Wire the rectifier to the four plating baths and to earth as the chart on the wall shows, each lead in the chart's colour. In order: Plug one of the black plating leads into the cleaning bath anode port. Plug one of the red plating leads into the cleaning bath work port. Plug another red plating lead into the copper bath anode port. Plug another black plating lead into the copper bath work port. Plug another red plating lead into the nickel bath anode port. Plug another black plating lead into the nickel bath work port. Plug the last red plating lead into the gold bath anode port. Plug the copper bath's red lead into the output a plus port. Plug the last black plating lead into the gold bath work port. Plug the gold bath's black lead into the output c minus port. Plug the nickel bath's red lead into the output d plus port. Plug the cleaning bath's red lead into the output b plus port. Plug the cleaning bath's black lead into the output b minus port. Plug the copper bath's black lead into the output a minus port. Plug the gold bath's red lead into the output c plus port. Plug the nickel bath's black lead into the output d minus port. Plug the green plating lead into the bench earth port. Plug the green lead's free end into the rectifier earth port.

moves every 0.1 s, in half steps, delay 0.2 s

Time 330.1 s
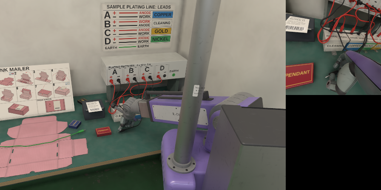C527 R480693531467593486517521596005t517531604i518565605m506536587r491532578l481532570e511632494

R516492507508434499500
R517492506513434499500
R517492504518436502500
R517492504520440503500
R514494503520452503500
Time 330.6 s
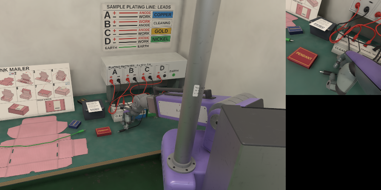C527 R484691533480595478463514592005t517531604i518565605m506536587r491532578l481532570e521631501

R511496500518466502500
R506498500510482503500
R504498499503492501500
R502498499500498500500
hold
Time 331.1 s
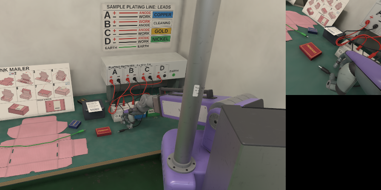C527 R486691533484597484441503581005t517531604i518565605m506536587r491532578l481532570e526632502

hold
R497504499500502500500
R494510496500504500500
R486518492500508500500
R484522491500510500500
R486524492500508500500
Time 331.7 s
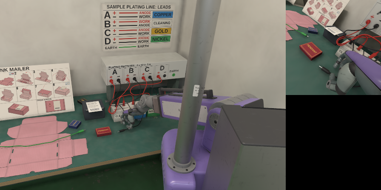C527 R485692533484597484442504582005t517531604i518565605m506536587r491532578l481532570e525634501

R492522495500506500500
R496518495
R499514498
R502510499
R502508499
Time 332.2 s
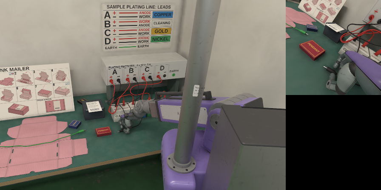C527 R482698532483597485447504585005t517531604i518565605m506536587r491532578l481532570e522638499

hold
R502502499
hold
Ri500501500
hold
Rt500503500i500497500
Rt500505500i500496500
hold
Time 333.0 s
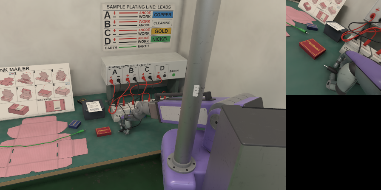C527 R482699532483597485447503585004t517531604i518564604m506536587r491532578l481532570e522639499

Ri501496500
R502498499i501496500
Rt501500499i501497499
Rt502510494i502489493m500499497r500499497l501500498
Rt502518489i503483488m500498496r500499496l502499496
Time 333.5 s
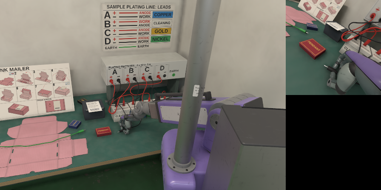C527 R482699532483597485447504585000t517535604i519559604m506536587r491532578l481532570e522639499

Rt502515492i503486491m500498496r500499496
Rt501511495i501491495m500498496r500499496l502500496
R502496499t501510495i501492496m500498496r500499496l502500496
R502490499m500499496r500499496
R502476495i502491495m500499496r500499496l501499496
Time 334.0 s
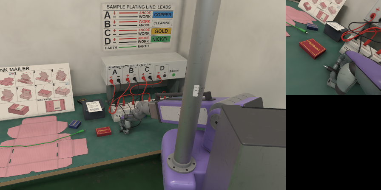C527 R482699532483597485447504585000t517536604i519557603m507533581r492530573l483531564e522639499

R504456488498502501500t501510494m500499496r500499496l500499496
R511440485496508500500m500499496r500499496
R523432487489518500500m500499496r500499496l500500497
R540434497480532499500m500500496r500500496
R558444512473546498500t502512493i502489493r500500496
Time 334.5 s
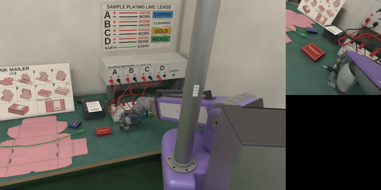C527 R484688529482597483451506587000t517536604i520557604m507532575r492529568l483530559e524630496

R572454526470558495500t502514491i502487491m500500497
R583458536470566495500t502516490i503486490m500501498r500500497
R592456544474570493500t503518488i504484488m500501498
R598454548478572493500t503520487i504483487
R605450549482574492500t504520486i504482486
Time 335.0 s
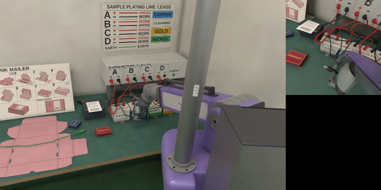C527 R501676535473592471497529596000t517537604i519557603m507532571r492528565l483530557e531617502

R609444550484574493500l501501500
R610440551489574494500i504483487
R609438554493572494500
R603440565498568494500
R593444578500560494500
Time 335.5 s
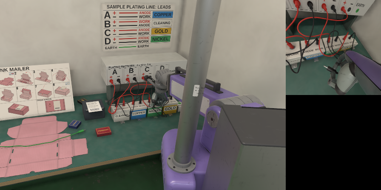C527 R526663548461590481553538576000t517536605i519556603m507533570r492529564l483531556e543605511

R580450595500554496500
R566454609502546495500
R554458621503538497500
R543460627503532497500
R537466629504526499500
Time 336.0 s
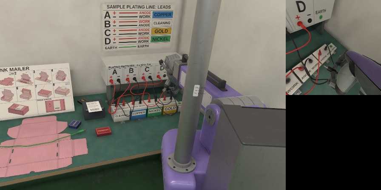C527 R544651571460591499581536546000t517537605i519556603m507533570r492529564l483531556e550595532

R529478619504522499500
R522492601504516499500
R514504580504510499500
R508512553504506499500
R503516529
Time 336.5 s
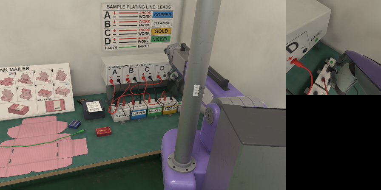C527 R551647599461592507588535533000t517537605i519556603m507533570r492529564l483531556e552592558

R500514511t502517489i503486490m500500499
Rt501512493i502490494m500499499r500500498l500500499
Rt501510494i502492495
Rl500500501
Ri501491494
